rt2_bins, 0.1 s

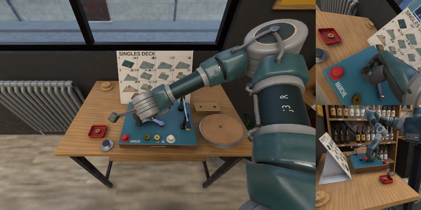R 493 -28 882, 0 0 -100, 99 17 0, 14, tips 15 27 125, 15 69 125, 6 43 74, -10 40 66, -22 39 60. Base. Camera 132 -24 1344, 68 -18 -71, -26 -97 0

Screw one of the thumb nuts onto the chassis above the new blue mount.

0 128 128 128 128 128 128 229 128 127 128 128 126 128 128 128 128 128 128 128 128 128 128 128 128 128
